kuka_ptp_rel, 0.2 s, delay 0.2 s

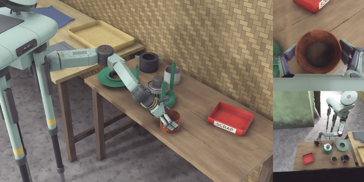R joints 40 89 97 87 136 69 -79, 384 -715 794, 37 -62 -69, -86 -51 -1, 114. Torso joints 600. Base. Camera -887 -1108 1901, 74 35 -58, 44 -90 2

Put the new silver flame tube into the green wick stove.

PTP_REL {A1 -0.58, A2 3.18, A3 -3.34, A4 0.00, A5 -3.95, A6 2.11, A7 2.95}
GRIP(120.0)
